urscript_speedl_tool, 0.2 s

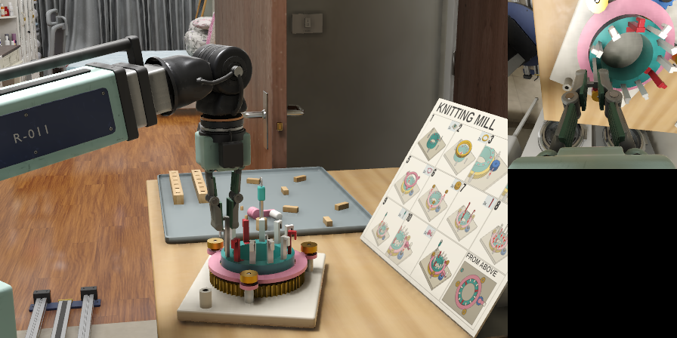R -48 351 1087, 1 100 1, 93 -1 37, 12. Base. Camera 479, 0 24 97, 100 1 0

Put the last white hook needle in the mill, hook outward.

speedl(in_tool([0.000, 0.000, 0.025, 0.00, 0.00, 0.00]), a=5)
rq_move(255)
set_base([0.000, 0.000, 0.00])
